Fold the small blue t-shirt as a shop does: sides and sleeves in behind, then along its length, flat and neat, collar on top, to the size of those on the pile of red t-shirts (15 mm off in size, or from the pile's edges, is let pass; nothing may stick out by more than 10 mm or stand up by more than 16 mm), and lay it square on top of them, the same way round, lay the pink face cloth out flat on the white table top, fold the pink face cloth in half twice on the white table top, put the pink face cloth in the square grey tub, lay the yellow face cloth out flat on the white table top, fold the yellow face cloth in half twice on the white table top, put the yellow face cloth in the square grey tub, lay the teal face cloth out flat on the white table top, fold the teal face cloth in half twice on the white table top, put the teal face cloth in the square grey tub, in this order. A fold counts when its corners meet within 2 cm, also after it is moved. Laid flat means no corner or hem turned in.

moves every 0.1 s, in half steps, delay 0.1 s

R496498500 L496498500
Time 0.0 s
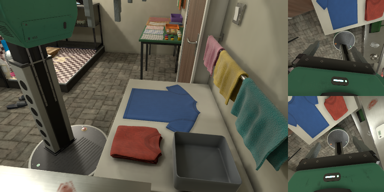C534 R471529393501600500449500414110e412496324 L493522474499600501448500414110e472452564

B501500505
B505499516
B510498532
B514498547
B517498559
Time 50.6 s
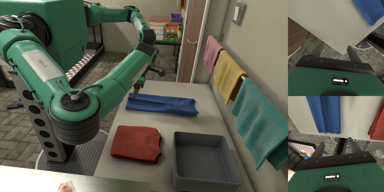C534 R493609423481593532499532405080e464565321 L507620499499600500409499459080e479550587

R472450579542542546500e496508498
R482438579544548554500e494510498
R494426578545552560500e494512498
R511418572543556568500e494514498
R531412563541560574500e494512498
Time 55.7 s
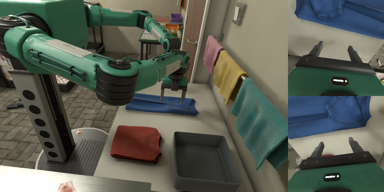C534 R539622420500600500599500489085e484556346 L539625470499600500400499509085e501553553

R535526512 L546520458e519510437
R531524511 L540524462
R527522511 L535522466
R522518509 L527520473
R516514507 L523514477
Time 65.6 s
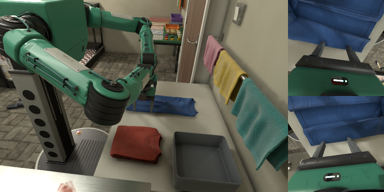C534 R503640426500600500599500489075e478566338 L507641463500600500401500510075e499563553

R466474512 L464476496e504486496
R457480518500500500489 L450482492500500500489
R447488522 L437488489
R443492525 L433494489
R445498523e507508514 L440500491
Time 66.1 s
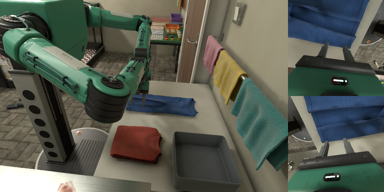C534 R496634428500600500599500489049e478565339 L499635462500600500401500510049e500560552

R451504518500500500495e507506514 L448504492500500500495
R461508514 L458508496
R470508509 L466508498
R482504507 L480504497
R492500502 L492500498
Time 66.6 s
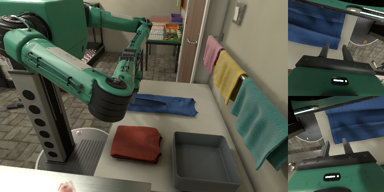C534 R483635433500600500599500489044e480567342 L484636460500600500401500510044e500563550

hold
hold
R500502500 L498502500
R500506500500500498500 L500506500500500496500
R500510500500500496500 L502510500500500494500
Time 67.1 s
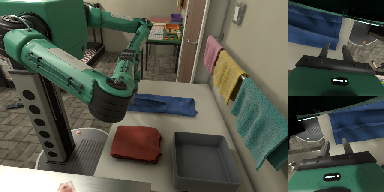C534 R483636434500600500599500489044e480568342 L483637460500600500401500510044e500564549

R500512502500500494500 L502510500500500494500
R502514502500500492500 L502512502500500494500
R502514500500500492500 L502514502500500494500
R502514500498500494500 L502516502500500492500
R502514500498500494500 L502516500500500492500
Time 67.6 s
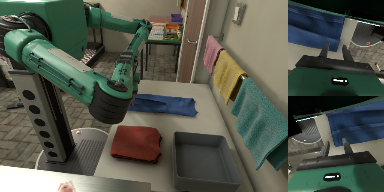C534 R483639434506600500599494489044e479569343 L485641460506600499401506510044e500566549

R502514500500500492500 L502514500500500494500
R502514500500500492496 L502512500500500494496
R500510500 L500510500500500494500
R500508500500500496500 L500508500
L500504500500500498500
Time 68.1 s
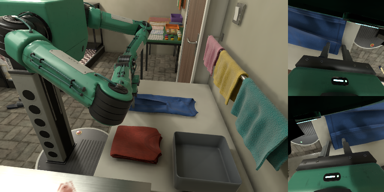C534 R484643434511599499599489489040e479572344 L485644460511599499401511510040e500568548

hold
hold
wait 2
R502500500500500500496 L502502500500500498496
R504500500500500500492 L504502500500500498492
R504500500 L506502500
